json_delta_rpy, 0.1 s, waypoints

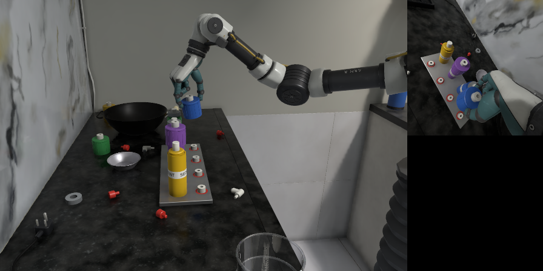R 446 -630 217, -20 -4 -98, 98 3 -20, 35, tips 15 12 124, 15 79 126, 6 44 64, -10 42 57, -22 41 51. Base. Camera 904 256 503, -46 -81 -37, -87 50 0

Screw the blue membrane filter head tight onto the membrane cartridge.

{"arm": {"position": {"x": 23.9, "y": -7.4, "z": 20.1}, "rotation": {"roll": -0.7, "pitch": -4.7, "yaw": -16.9}, "grip": 0.20, "thumb": {"thumb_x": 0.7, "thumb_y": 15.6, "thumb_z": -1.6}, "index": {"index_x": 2.0, "index_y": -15.7, "index_z": -2.1}, "middle": {"middle_x": 0.0, "middle_y": -0.4, "middle_z": 0.0}, "ring": {"ring_x": 0.7, "ring_y": -1.0, "ring_z": 1.0}, "little": {"little_x": 0.4, "little_y": 0.0, "little_z": -0.2}}, "base": {"forward": -0.1, "left": -0.4, "turn_left": 0.0}}
